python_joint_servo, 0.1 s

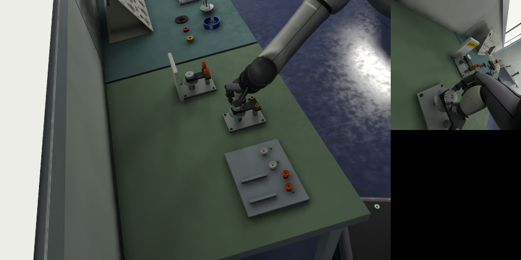R joints 129 9 30 85 100 58 -72, 596 -118 71, 0 0 -100, 69 -73 0, 12, tips 6 22 104, 14 55 105, 6 38 53, -8 36 47. Torso joints 670. Base. Camera 516 629 817, 19 -64 -74, -98 -12 -15
arm.servo_j([2.245, 0.163, 0.524, 1.488, 1.739, 1.015, -1.258])
arm.gripper.move(0.012)
arm.move_thumb(0.006, 0.022, 0.104)
arm.move_index(0.014, 0.055, 0.105)
arm.move_middle(0.006, 0.038, 0.053)
arm.move_ring(-0.008, 0.036, 0.047)
torso.move(0.670)
base.move(0.000, 0.000, 0.000)

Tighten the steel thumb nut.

arm.servo_j([2.246, 0.163, 0.525, 1.490, 1.743, 1.019, -1.257])
arm.gripper.move(0.000)
arm.move_thumb(0.014, 0.035, 0.100)
arm.move_index(0.015, 0.043, 0.101)
